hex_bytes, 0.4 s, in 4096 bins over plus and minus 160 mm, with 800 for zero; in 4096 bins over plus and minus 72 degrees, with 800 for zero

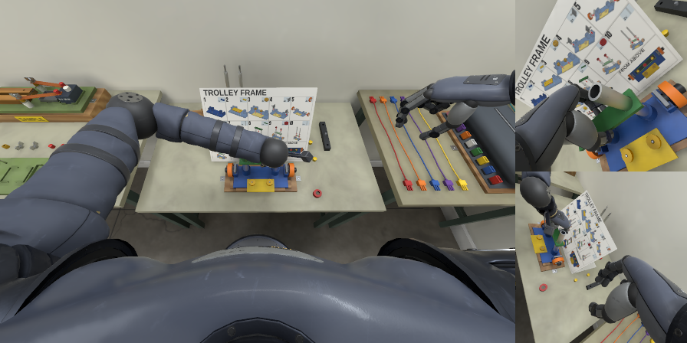R 350 308 268, 0 100 0, -65 0 76, 37, tips 15 21 125, 24 72 126, 7 72 126, -10 40 66, -21 39 59. L 18 557 337, -19 98 -1, -1 -1 -100, 32, tips 16 -22 125, 24 -70 125, 7 -70 126, -10 -43 56, -22 -42 51. Base. Head 0 63. Camera 691, 0 89 45, 100 0 0

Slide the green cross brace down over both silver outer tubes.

8008008008008008009EC8008008008008008008008008008008008008008008008017FF7F98027FF80EA307EA96886481474382F80674283A800800800800800800800800800800800
